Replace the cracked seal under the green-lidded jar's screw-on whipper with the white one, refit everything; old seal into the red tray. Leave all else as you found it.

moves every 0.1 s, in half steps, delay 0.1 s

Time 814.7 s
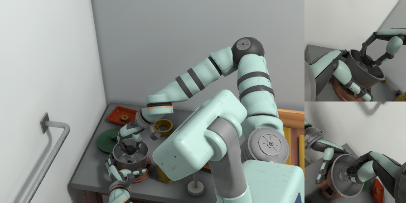C538 R469747503500600500402500518020t513523604i518557605m503554605e557670514 L468756500557517580581500442081t513525595i518397595m503396596e455752378

Rt501516495i499489497m500495498
Lt500499501i500501501m500503502
R502500498 Lt500496503i500503503m500505504
R504506499 Li500503503
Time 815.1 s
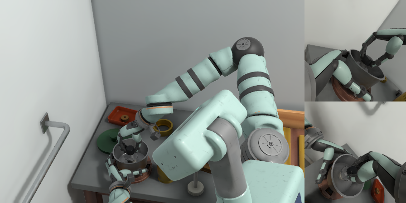C538 R469747503500600500402500518019t513523604i518557605m503554605e557670514 L468756500557517580581500442081t513525595i518397595m503397597e455752378

R502508498 Lt500497502i500505503m500505503
R500506498 Lt500498501i500506504m500506503
R500506498 Lt500498501i500501500m500505503
R502506498 Lt500498502m501500500
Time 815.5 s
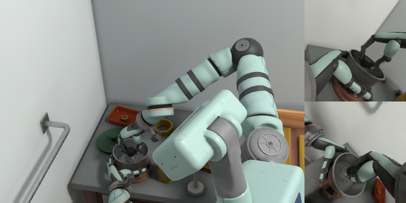C538 R470749504500600500402500518019t513523604i517557605m503554605e557671514 L468756500557517580581500442081t513520598i518401599m503403602e455752378

Lt500497502m500499499
Lt500497502
R500502498 Lt500497501i500499500
Lt500496502
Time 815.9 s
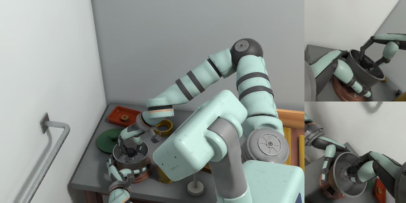C538 R470750504500600500402500518019t513523604i517556605m503553605e557671514 L468756500557517580581500442081t513516600i518399597m503402601e455752378

hold
hold
R502502498500522500500 Lt500495502
R502502498500550500500 Lt500494502
R502502498500576498500 Lt500496502
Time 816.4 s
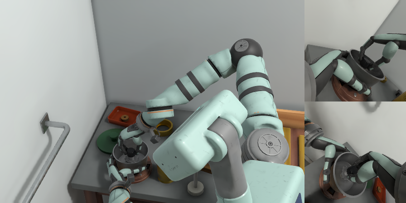C538 R470750504500600500404500529019t512523604i518557605m503554605e555671514 L468756500557517580581500442081t512513602i518399597m503402601e455752378

R500502498500596498500e429488491 Li500505502m500503501
R500502498500606500500
R502502498502608500500 Lt501496501i500504502
R502502500502608500500
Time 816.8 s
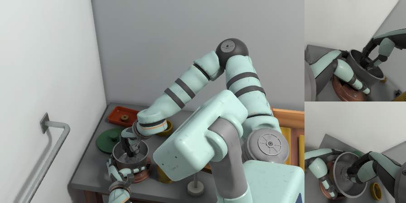C538 R470750503500600499438501579019t512523604i518556605m503554605e544669512 L468756500557517580581500442081t512513602i518400598m503402601e455751378

R502502500500608500500
R502502498500608498500
R502502498500608498500t504517495
R502502498502608498500
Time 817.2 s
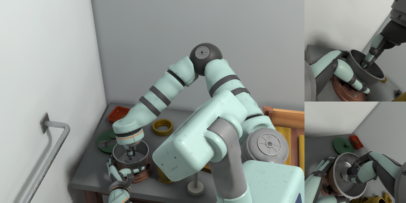C538 R469750503500600499524501597019t511522604i518555605m503553605e523670505 L468756500557517580581500442081t512512602i518400598m503402601e455751378

R504502499502608498500
R504502499500608500500
R502502498500608500500
R502502500500608500500t506518495
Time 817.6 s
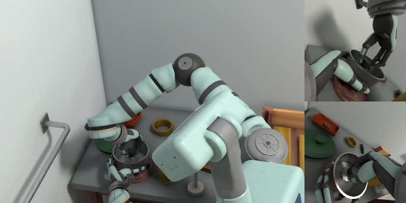C538 R470750503500600500581500558019t511522604i518555605m503553605e516674503 L468756500557517580581500442081t512512602i518401598m503403601e455752378

R502502498500608500500
R502502498500608500500
R504502501500608500500
R504502501498608500500
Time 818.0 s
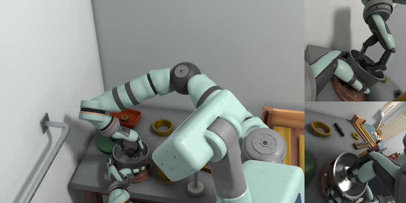C538 R469750503499600500598501481019t512523604i518556605m503554605e514682504 L468756500557517580581500442081t512512602i518401598m503403601e455751378

R504502501498608500500
R504502499500608500500
R504502499500608500500
R504502499498608500500
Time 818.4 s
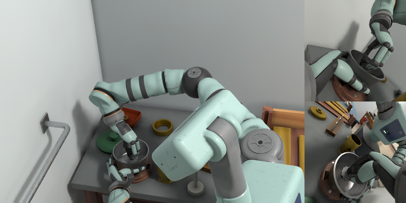C538 R469750503499600501554501416019t512523604i518556605m503554605e525691512 L468756500557517580581500442081t512512602i518401598m503403601e455752378

R504502499498608500500
R504502499498608500500
R504502499498608500500
R504502499498608502500 Li500502500
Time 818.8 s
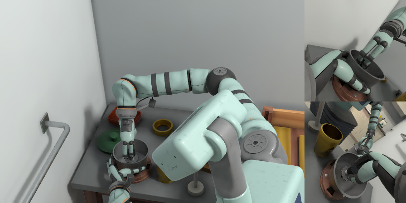C538 R469750503500600501477501403019t512523604i518556605m503554605e543697518 L468756500557517580581500442081t512512602i518401598m503403601e455752378

R504502499500604502500t504513497i500492498m501497499
R503502496498582502500t501504499i500497499m500499499
R503502496498556502500t500499500i500499500m500500499
R503502496498530500500t500498500i499501500m500501500
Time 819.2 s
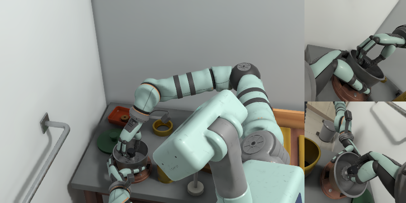C538 R470750503500600501418500442020t512523604i518557605m503555605e559694519 L468756500557517580581500442081t512512602i517401597m503403601e455752378

Rt501498500i499502500m500501500
Rt501497500i500502500m500502500
Rt501497500i500503500m500503500
R502498498502492500500
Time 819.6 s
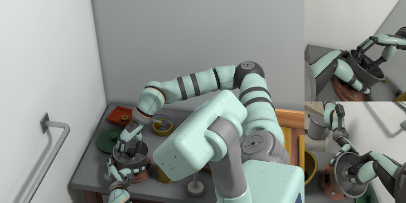C538 R470751503500600500412500453026t512520604i518559605m503557604e561693519 L468756500557517580581500442081t512512602i517401597m503403601e455752378

R500496498502454500500i500501500m500502500
R501496496500412500500i500499500m500502500
R501496496500394500500i500499500
R499496496500390500500
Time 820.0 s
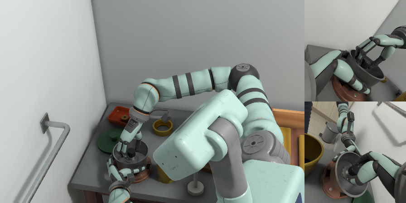C538 R470751503500600500432500426029t512519604i518561605m503560605e556696519 L468756500557517580581500442081t512512602i517401597m503403601e455752378

R499496496500388500500
R501496496502388500500i500501500
R500494498502390498500
R500494498502390498500
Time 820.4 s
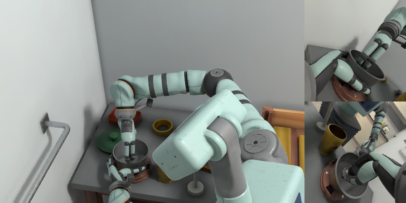C538 R470751503499600499520500402029t512518604i518560605m503560605e531696515 L468756500557517580581500442081t512513602i517401597m503403601e455752378

R501494496502390498500
R503496496504388501500
R502494498504388501500
R502494498502388498500
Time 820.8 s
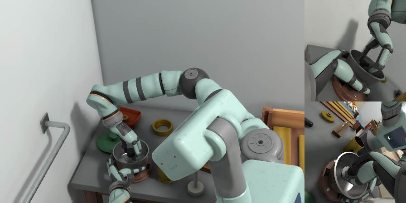C538 R469751503499600499586500449030t512518604i518561605m503560605e517687507 L468756500557517580581500442081t512513602i517401597m503403601e455752378

R502496498502390498500
R500496498504390501500
R500496498502390500500
R502496498502390500500
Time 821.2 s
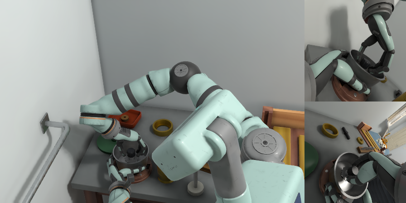C538 R469750503500600499598500520030t512518604i518561605m503560605e514679503 L468756500557517580581500442081t512513602i517401597m503403601e455752378

R502496498502390500500
R500494498500390500500
R500494498500390500500
R502496498500392500500
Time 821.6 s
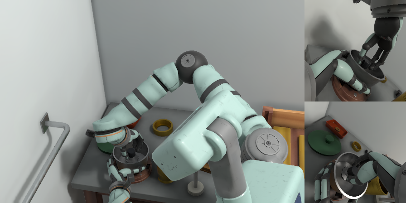C538 R469750503500600500541500591030t512518604i518561605m503560605e522670505 L468756500557517580581500442081t512513602i517401597m503403601e455752378

R502496498500392500500
R500496498500392500500
R500496498500392500500
R500496498498392502500
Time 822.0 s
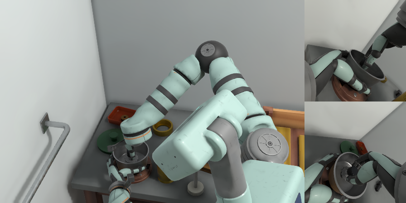C538 R469750503501600500460500591030t512518604i518561605m503560605e539669511 L468756500557517580581500442081t512513602i517401597m503403601e455752378

R502496498498392502500
R502496500500396502500t501502500i500498500m501498500
R500496500500418502500t501504500i500496500m501496500
R500496502498446502500i500496500
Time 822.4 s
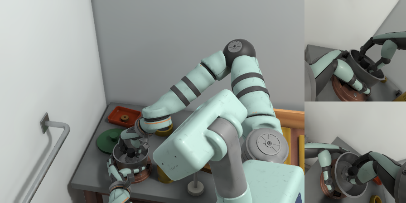C538 R470750503500600501406500535028t512519604i518560605m503559605e555672514 L468756500557517580581500442081t512513602i517401597m503403601e455752378

R500496500498474500500t500504500i500496500m500496500
R500496500500492500500t500498500i500501500m500496500
Ri500501500
Rt500506499i500496499m500501500
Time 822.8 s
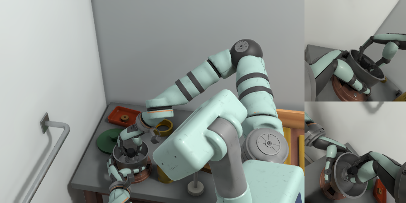C538 R469750503500600501401500517024t513520604i518558605m504555605e557672514 L468756500557517580581500442081t512513602i517401597m503403601e455752378

R502498498500510500500t500511498i500493498m500499499
R503498496500548498500t500508498i500495499e476496499
R501498496500588500500t500508498i500494499
R498496498500606502500t502508498i499493498m500497499
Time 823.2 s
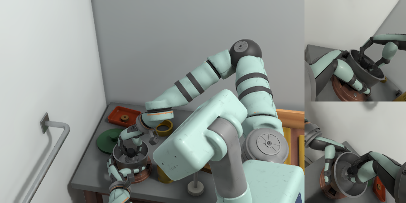C538 R470750503501600500405501532021t512523604i518557605m504556605e555672514 L468756500557517580581500442081t512512602i517401597m503403601e455751378

R500496498500612500500t503511498i499492498m500496499e410484482
R500498498502612500500t503513497i499492498
R500496498502612498500t503515496i499491498m500496499
R502496498500612498500t504517495i499490497
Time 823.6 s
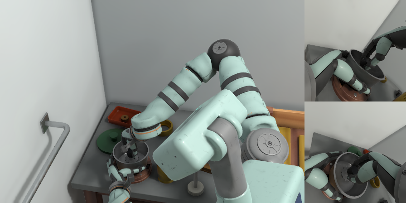C538 R469750503500600499468500595020t512522604i518556605m504555605e533669509 L468756500557517580581500442081t512512602i518401597m503403601e455752378

R502498498502612498500
R502498498502610498500
R502496498500610500500
R502496498500610500500 Lt500495502i500502502m500501500
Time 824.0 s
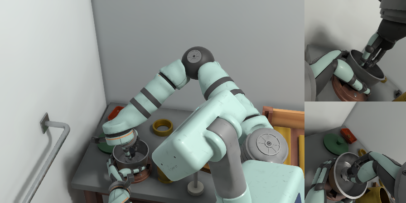C538 R469750503500600500550500587020t512522604i518555605m504555605e519672504 L468756500557517580581500442081t512512602i518401597m503403601e455752378

R501498496500610500500
R501498496500608500500
R502498498500608500500
R502498498500608500500
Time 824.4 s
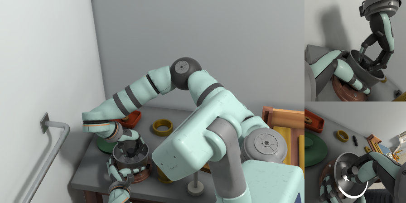C538 R469750503500600499595500530020t512523604i518556605m503555605e514677502 L468756500557517580581500442081t512513602i518400598m503402601e455752378

R502498498500608500500
R502498498500608500500
R503498496500610500500
R502498498500610500500
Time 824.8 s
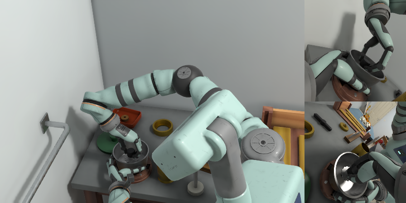C538 R469750503500600500581500441020t513523604i518556605m503555605e520689509 L468756500557517580581500442081t512513602i518400598m503402601e455752378

R502498498500610500500
R503498496500610500500
R503498496500610500500
R503498496500610500500 Lt502495501
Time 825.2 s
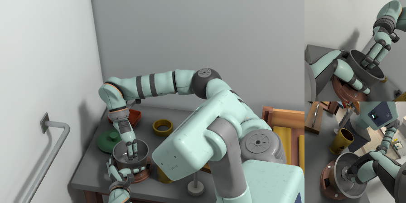C538 R469750503500600500511500401020t512523604i518556605m503555605e537696517 L468756500557517580581500442081t512513602i518400598m503402601e455752378

R503498496502610502500
R501498496502610502500
R501498496500606502500t504512497i499492498m500497499
R501496496500584502500t501504499i500497499m500499499
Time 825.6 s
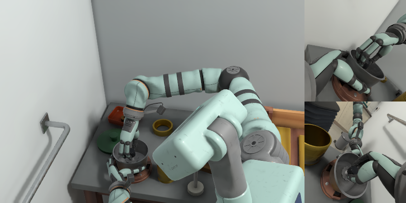C538 R469750503501600501433501425020t512523604i518556605m503555605e557696519 L468756500557517580581500442081t513512602i518400598m503402601e455752378

R501496496500554502500t500499500i500501500m500501500
R501498496500528502500t500499500i500501500m500501500
Rt500499500i500502500m500502500
Rt500498500i500502500m500503500
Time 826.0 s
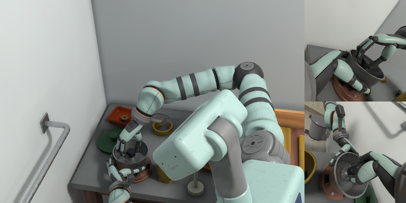C538 R469750503500600500411500454023t512521604i518558605m503556605e561694519 L468756500557517580581500442081t513512602i517400598m503402601e455752378

Ri500502500
R501496496
Rt501498500m500501500
Rm500501500 Lt500496502i500502501
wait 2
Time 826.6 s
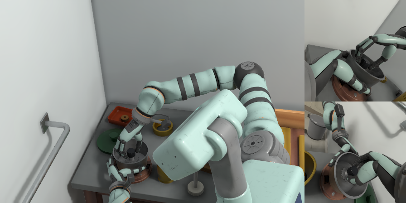C538 R469750503500600500412500453029t512518604i518560605m503560605e561694519 L468756500557517580581500442081t512513602i517400598m503402601e455752378

Ri500501500
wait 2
R501498496502454500500
R501498496502408498500
R500496498500390500500
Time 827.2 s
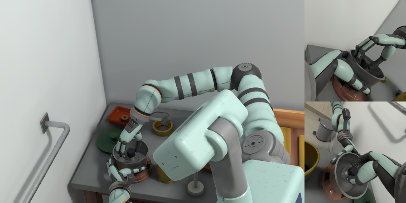C538 R470750503500600501425501434030t512518604i518561605m503560605e559695519 L468756500557517580581500442081t512512602i517400598m503402601e455752378

R500494498500388500500
R501496496500388500500
R501496496500390500500
R500494498502390498500
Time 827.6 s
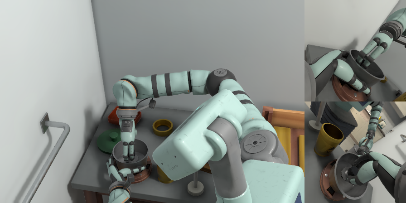C538 R469751503499600500499500400030t512518604i518561605m503560605e541698517 L468756500557517580581500442081t512512602i517400598m503402601e455752378

R500494498502390498500
R501494496502388498500
R503494496502388500500
R502494498504390501500
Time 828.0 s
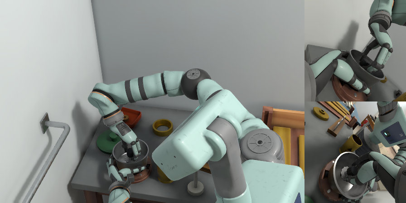C538 R469750503499600499573500432030t512518604i518561605m503560605e522692510 L468756500557517580581500442081t512512602i517400598m503402601e455752378

R502496500504390501500
R502496498502388498500
R502496498502388498500
R502496498502390500500
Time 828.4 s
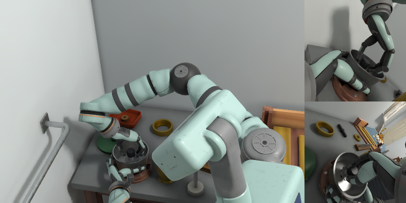C538 R469750503500600499598500520030t512518604i518561605m503560605e514679503 L468756500557517580581500442081t512512602i517400598m503402601e455752378

R502496498502390500500
R502496498502390500500
R502496498500392500500 Lt501496501m501503501
R502496498500392500500
